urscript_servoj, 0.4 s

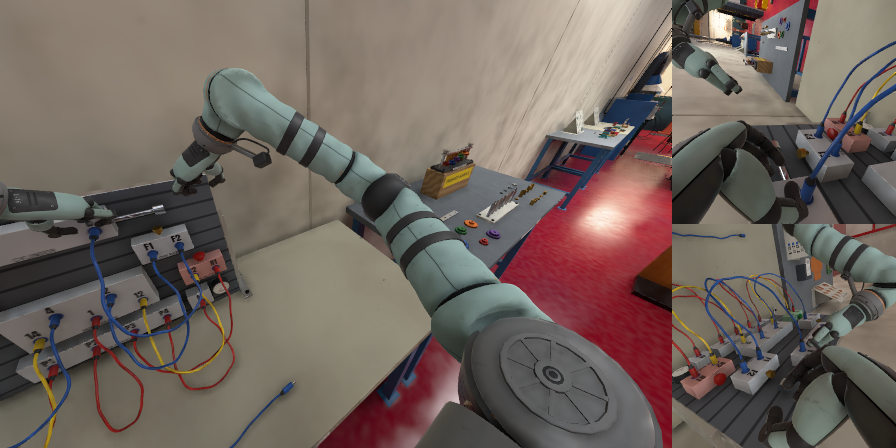R joints 87 46 -40 84 111 -96 -21, 587 -102 427, 57 -14 -81, 0 98 -17, 13, tips 14 21 91, 14 57 92, 5 36 62. L joints 71 14 3 80 88 -119 -26, 618 86 386, 57 -2 -82, 0 100 -3, 11, tips 14 -22 90, 14 -56 91, 5 -37 62. Torso joints 291. Base. Head -38 31. Camera 107 -55 638, 64 -52 -57, -61 -79 5
servoj([1.5169, 0.8075, -0.7040, 1.4680, 1.9385, -1.6714, -0.3735]) # right
rq_move(215) # right
set_thumb([0.014, 0.021, 0.091]) # right
set_index([0.014, 0.057, 0.092]) # right
set_middle([0.005, 0.036, 0.062]) # right
servoj([1.2310, 0.2515, 0.0547, 1.3965, 1.5305, -2.0856, -0.4584]) # left
rq_move(219) # left
set_thumb([0.014, -0.022, 0.090]) # left
set_index([0.014, -0.056, 0.091]) # left
set_middle([0.005, -0.037, 0.062]) # left
set_torso([0.291])
set_base([0.000, 0.000, 0.0000])
set_head([-0.6564, 0.5413])

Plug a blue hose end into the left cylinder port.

servoj([1.5233, 0.8314, -0.7147, 1.5233, 1.9305, -1.6718, -0.2974]) # right
set_middle([0.005, 0.036, 0.061]) # right
servoj([1.2190, 0.2585, 0.0363, 1.4612, 1.5363, -2.1121, -0.3738]) # left
rq_move(215) # left
set_index([0.014, -0.056, 0.092]) # left
